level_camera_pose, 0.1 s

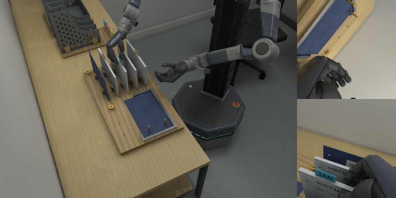R -181 920 1061, 12 88 -46, -90 -10 -43, 4, tips 15 37 124, 22 56 125, 5 56 125, -12 55 122, -28 55 109. L 29 882 943, -74 -63 -25, 48 -74 46, 30, tips 15 -24 124, 21 -69 125, 4 -70 126, -12 -71 122, -28 -73 109. Base. Camera 1843, -3 75 66, 100 3 0
R455730515512588454410490457004t500500500i500500500m500500500r500500500l500500500 L507721486426437475548426546030t500500500i500500500m500500500r500500500l500500500 B500500500

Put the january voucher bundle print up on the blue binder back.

R455721515512588454410490457000t502522491i499489496m500494498r501496498l501499500 L508724486426437475548425546030m500501499l500499500
